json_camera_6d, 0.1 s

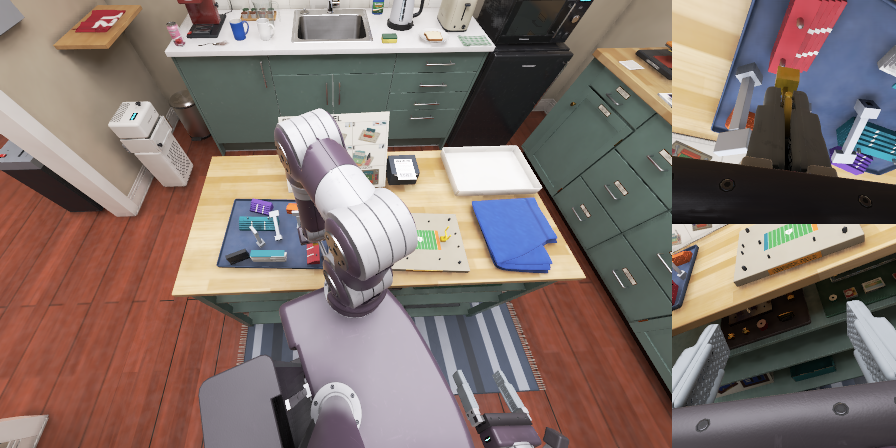R 328 352 567, -7 -58 81, 98 11 17, 94. L -72 47 836, -10 19 98, -97 20 -14, 8. Base. Head 67 60. Camera 854, 0 -51 -86
{"right": {"position": [0.328, 0.352, 0.567], "rotation": [0.186, -0.804, -0.564, 0.980, 0.110, 0.167], "gripper": 0.094}, "left": {"position": [-0.072, 0.047, 0.836], "rotation": [0.225, 0.959, -0.169, -0.970, 0.204, -0.136], "gripper": 0.008}, "base": [0.000, 0.000, 0.000], "head": [1.177, 1.045]}

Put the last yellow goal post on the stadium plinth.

{"right": {"position": [0.327, 0.352, 0.567], "rotation": [0.187, -0.805, -0.564, 0.980, 0.110, 0.167], "gripper": 0.094}, "left": {"position": [-0.019, 0.043, 0.843], "rotation": [0.181, 0.967, -0.180, -0.981, 0.165, -0.101], "gripper": 0.000}, "base": [0.000, 0.000, 0.000], "head": [1.175, 1.046]}
